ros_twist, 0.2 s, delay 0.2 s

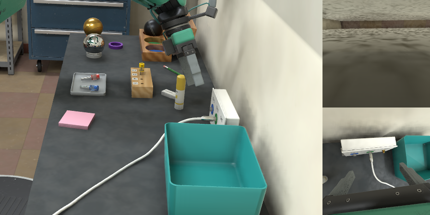R 659 -216 948, 41 -28 -87, 18 -91 38, 110. L 683 77 1086, 0 0 -100, 0 -100 0, 110. Camera 680 -1400 1424, -7 90 -43, 99 11 7

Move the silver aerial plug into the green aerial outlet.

right_twist: {linear: {x: 0.000, y: -0.001, z: 0.007}, angular: {x: 0.00, y: 0.00, z: 0.00}}
right_gripper: {position: 0.110}
left_twist: {linear: {x: 0.000, y: 0.000, z: 0.000}, angular: {x: 0.00, y: 0.00, z: 0.00}}
left_gripper: {position: 0.110}
